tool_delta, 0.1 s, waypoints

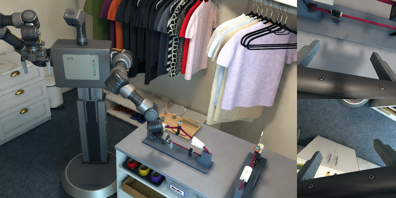R -569 601 1271, 0 100 0, 100 0 4, 110. L 127 991 1192, 27 88 39, 82 0 -58, 110. Base. Camera 1111, 2 51 86, 100 -4 0

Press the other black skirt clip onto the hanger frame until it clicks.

done
